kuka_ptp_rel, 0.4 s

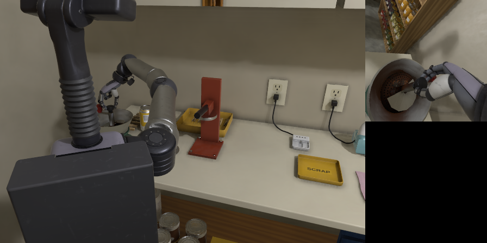R joints 105 23 76 44 -41 -79 -67, 611 -74 186, 0 0 -100, 9 100 0, 25, tips 14 21 104, 21 58 105, 6 58 105, -8 36 47. Torso joints 745. Base. Camera -572 -48 671, 86 -25 -44, -28 -96 -2

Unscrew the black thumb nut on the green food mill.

PTP_REL {A1 3.09, A2 5.43, A3 -3.03, A4 11.41, A5 -2.10, A6 10.07, A7 12.81}
GRIP(31.6)
SET_thumb({thumb_x 0.1, thumb_y -19.8, thumb_z 4.9})
SET_index({index_x 1.4, index_y 11.7, index_z 2.0})
SET_middle({middle_x 0.3, middle_y 11.1, middle_z 2.5})
